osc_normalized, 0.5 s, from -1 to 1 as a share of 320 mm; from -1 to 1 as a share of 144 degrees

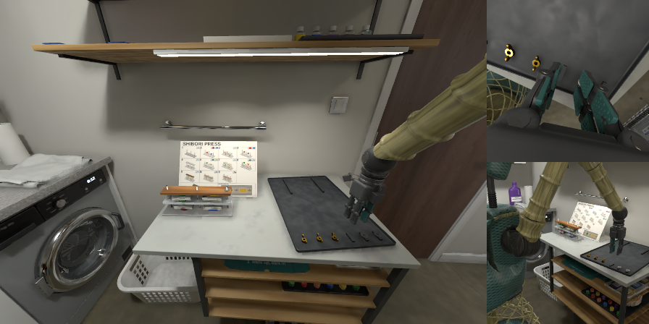R 520 -514 103, 1 1 -100, 0 -100 -1, 33. Base. Camera 140 -17 539, 89 -16 -42, -18 -98 0

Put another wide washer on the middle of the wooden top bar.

[-0.058, -0.120, -0.080, -0.002, 0.000, 0.001, 0.42, 0.000, 0.000, 0.000]
